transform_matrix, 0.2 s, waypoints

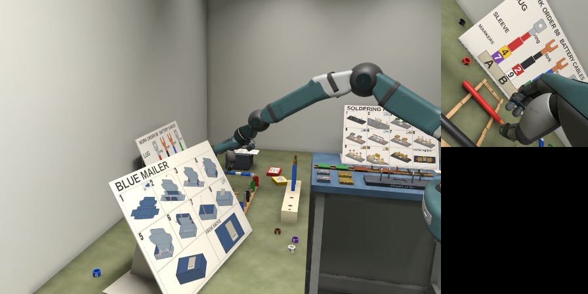R 804 -31 922, 13 -18 -97, 98 18 10, 22, tips 15 29 125, 24 65 125, 6 66 126. Base. Camera 274 1157 1339, 40 -88 -25, -91 -41 0
matrix: -0.159 0.978 0.133 0.804 0.967 0.181 -0.178 -0.031 -0.199 0.101 -0.975 0.922; gripper: 0.022; thumb: 0.015 0.029 0.125; index: 0.024 0.065 0.125; middle: 0.006 0.066 0.126
base: 0.000 0.000 0.000

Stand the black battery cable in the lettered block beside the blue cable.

matrix: -0.158 0.978 0.135 0.804 0.967 0.181 -0.180 -0.031 -0.201 0.101 -0.974 0.922; thumb: 0.015 0.028 0.125; middle: 0.006 0.066 0.125
base: -0.004 0.000 0.000
